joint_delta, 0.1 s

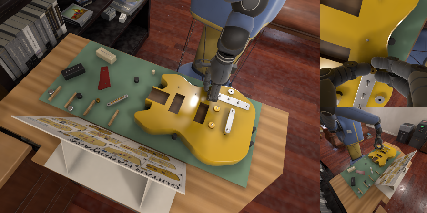R joints 121 4 -111 107 -63 24 -13, 625 170 62, 1 1 -100, -90 -44 -1, 2, tips 0 -16 159, 15 5 157, -15 12 161. Torso joints 550. Base. Camera 1154 244 716, -47 -24 -85, -56 82 8

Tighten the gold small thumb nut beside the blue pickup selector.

R479507525501466488749498t500508496i500500500m500492497 B500500500
